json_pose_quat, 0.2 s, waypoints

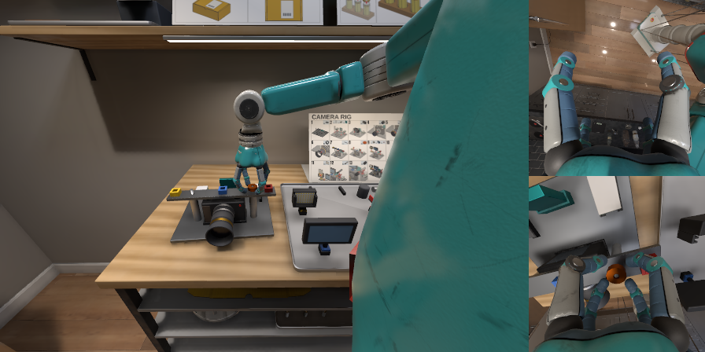R 402 -409 122, 0 -1 -100, -94 35 -1, 39, tips 0 -27 123, 25 0 123, 0 26 123, -26 0 123. L 324 424 627, 0 0 -100, 0 -100 0, 126, tips 0 73 123, 73 0 123, 0 -73 123, -73 0 123. Base. Head -55 28. Camera 128 -75 385, 51 -72 -47, -82 -57 0
{"right": {"position": [0.402, -0.409, 0.122], "rotation": [0.001, 0.570, -0.822, 0.005], "gripper": 0.039, "thumb": [0.000, -0.027, 0.123], "index": [0.025, 0.000, 0.123], "middle": [0.000, 0.026, 0.123], "ring": [-0.026, 0.000, 0.123]}, "left": {"position": [0.324, 0.424, 0.627], "rotation": [0.000, 1.000, 0.000, 0.000], "gripper": 0.126, "thumb": [0.000, 0.073, 0.123], "index": [0.073, 0.000, 0.123], "middle": [0.000, -0.073, 0.123], "ring": [-0.073, 0.000, 0.123]}, "base": [0.000, 0.000, 0.000], "head": [-0.960, 0.490]}

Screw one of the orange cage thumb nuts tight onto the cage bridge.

{"right": {"position": [0.402, -0.409, 0.123], "rotation": [-0.003, 0.832, -0.554, 0.004], "gripper": 0.025, "thumb": [0.000, -0.018, 0.124], "index": [0.019, 0.000, 0.123], "middle": [0.000, 0.018, 0.123], "ring": [-0.019, 0.000, 0.123]}, "left": {"position": [0.324, 0.425, 0.627]}, "head": [-0.950, 0.489]}
